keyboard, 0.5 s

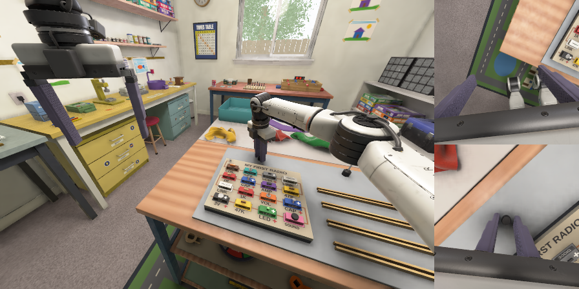R 199 403 538, 16 99 6, 36 0 -93, 29. L -236 152 284, 0 100 0, 97 0 22, 128. Base. Camera 429, 0 53 85, 100 0 0

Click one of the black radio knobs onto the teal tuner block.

R> r1 x29
